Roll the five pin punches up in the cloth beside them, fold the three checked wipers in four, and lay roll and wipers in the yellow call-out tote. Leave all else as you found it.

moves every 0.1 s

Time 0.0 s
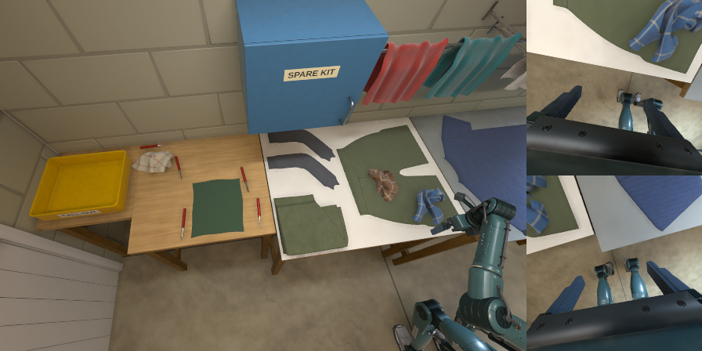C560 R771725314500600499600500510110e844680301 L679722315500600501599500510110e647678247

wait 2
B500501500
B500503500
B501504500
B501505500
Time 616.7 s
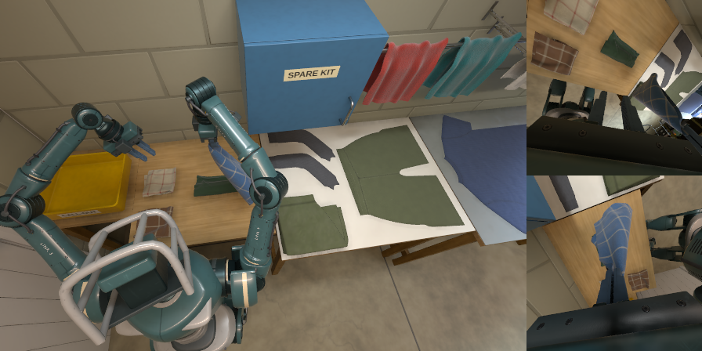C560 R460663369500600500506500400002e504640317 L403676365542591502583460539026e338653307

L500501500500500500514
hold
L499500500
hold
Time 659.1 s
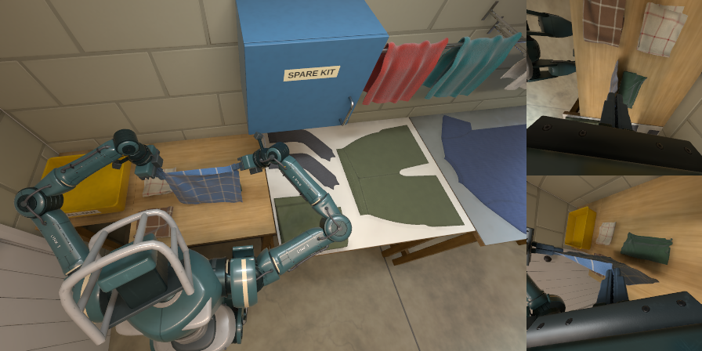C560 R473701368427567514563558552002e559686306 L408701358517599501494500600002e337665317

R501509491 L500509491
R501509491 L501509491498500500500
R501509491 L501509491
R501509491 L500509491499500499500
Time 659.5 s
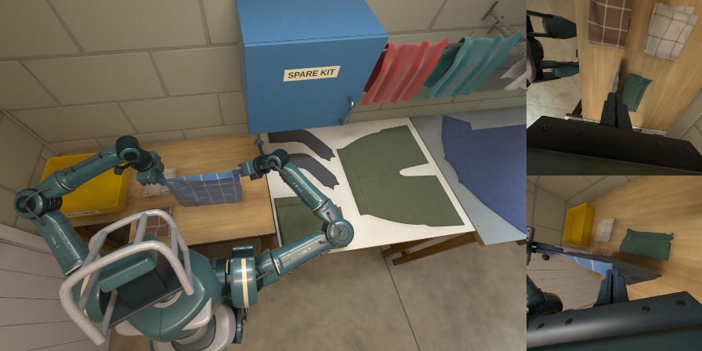C560 R473705364427567514563558551002e561689303 L409705353517599498494503600002e336667317

R501511489499500500500 L500511489498500499500
R501514487498500500500 L501514487497500500500
R502515487498500500500 L501515487497500500500
R501515487498500500500 L501514487497500500500
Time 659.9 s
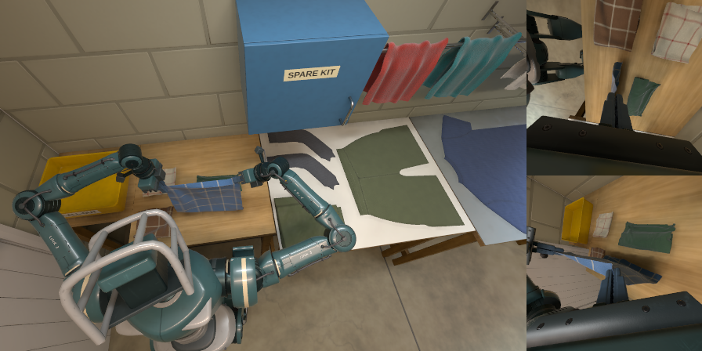C560 R474711359427567512563559550002e563692299 L409711348518598495494506600002e333669316

R501515486498500499500 L500515486497500500500
R501515487497500499500 L501515487497500500500
R501516487497500500500 L501516487496500500500
R501517488497499500500 L500517488495500499500e496505500
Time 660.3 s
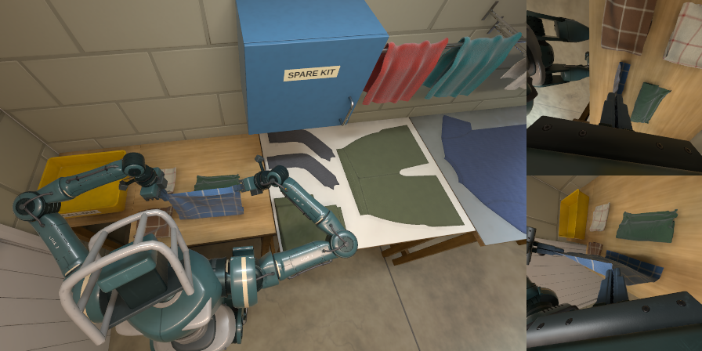C560 R474718353427568510563561547002e565696295 L409717342518598490494511599002e331672317

R501518488497499500500 L501517488495500499500
R501518488497500499500 L501517488496500500500
R501517488497500499500 L501518488496500500500
R501517489497500500500 L500517489496500500500
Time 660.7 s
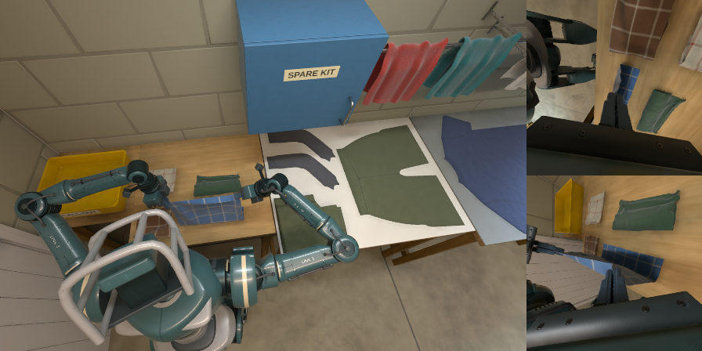C560 R474725348428569506564563545002e566698291 L410725337518597483494518598002e330675317

R501517491497500500500 L500516491496500500500
R501515494497500500500 L500515494496500499500
R501514496497500499500 L500514495496500499500
R500514496497500499500 L500514496497500500500
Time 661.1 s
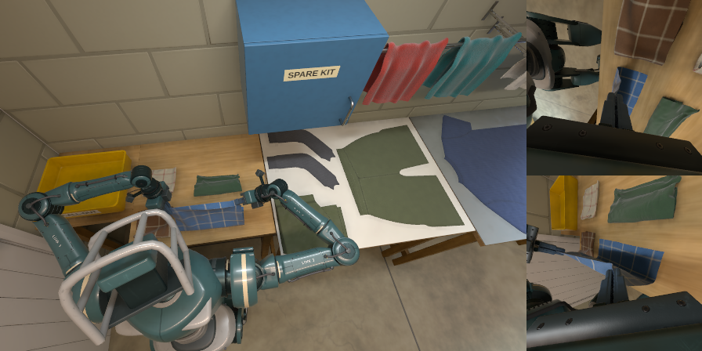C560 R474732345428569503564565542002e567700289 L410732334519596477495524597002e329679318

R500515495497500500500 L501514496497500500500
R501514496497500500500 L501514496497500500500
R501508498 L500509497
R500502499
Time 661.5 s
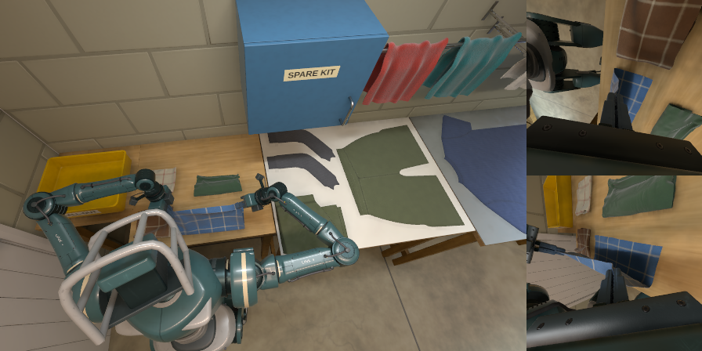C560 R475737343428569501564566539002e567701289 L410738332519595474495527596002e329682319

hold
R500500500
hold
hold
